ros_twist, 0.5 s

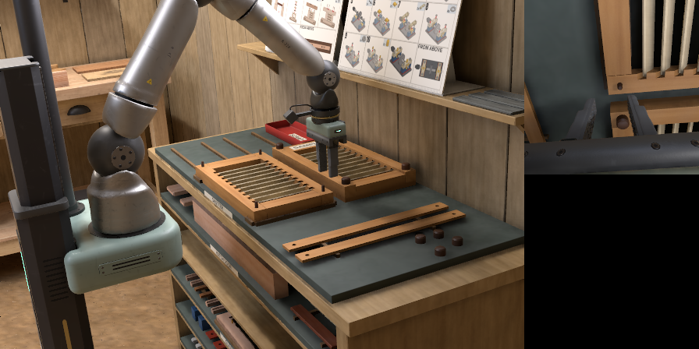R 528 -16 112, 0 0 -100, 0 100 0, 40. Base. Camera -214 -1359 640, 37 87 -33, 91 -41 -8

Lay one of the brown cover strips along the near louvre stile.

twist: {linear: {x: 0.000, y: 0.000, z: 0.000}, angular: {x: 0.00, y: 0.00, z: 0.00}}
gripper: {position: 0.040}
cmd_vel: {linear: {x: -0.001, y: -0.250}, angular: {z: 0.000}}
